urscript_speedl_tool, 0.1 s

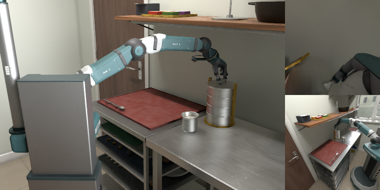R 414 402 1410, 20 96 -17, 77 -5 64, 13, tips 15 28 124, 16 68 125, 7 45 63. Base. Camera 636, -1 32 95, 100 2 0

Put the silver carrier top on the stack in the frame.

speedl(in_tool([-0.023, 0.008, 0.016, 0.06, 0.02, 0.07]), a=5)
rq_move(255)
set_thumb([0.000, 0.000, 0.000])
set_index([0.000, 0.000, 0.000])
set_middle([0.000, 0.000, 0.000])
set_base([0.000, 0.000, 0.00])
